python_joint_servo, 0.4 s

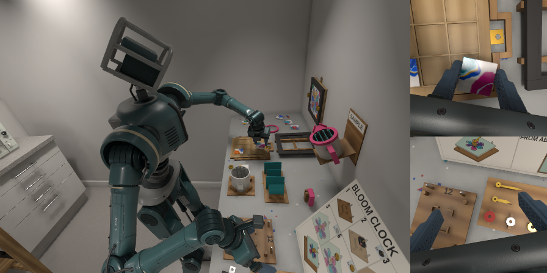R joints -2 45 14 123 -122 85 -8, 432 -342 162, 53 24 -82, 42 -91 0, 110. L joints 61 50 -78 101 -126 94 123, 467 310 75, 10 33 -94, 96 -29 1, 49. Torso joints 486. Base. Camera 429 -665 751, -23 82 -52, 97 17 -16
right.servo_j([-0.037, 0.778, 0.240, 2.143, -2.135, 1.477, -0.134])
right.gripper.move(0.110)
left.servo_j([1.070, 0.881, -1.359, 1.758, -2.207, 1.640, 2.153])
left.gripper.move(0.049)
torso.move(0.486)
base.move(0.000, 0.000, 0.000)

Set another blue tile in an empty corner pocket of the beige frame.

right.servo_j([-0.038, 0.778, 0.241, 2.143, -2.134, 1.477, -0.134])
left.servo_j([1.010, 0.862, -1.331, 1.696, -2.193, 1.674, 2.390])
left.gripper.move(0.046)
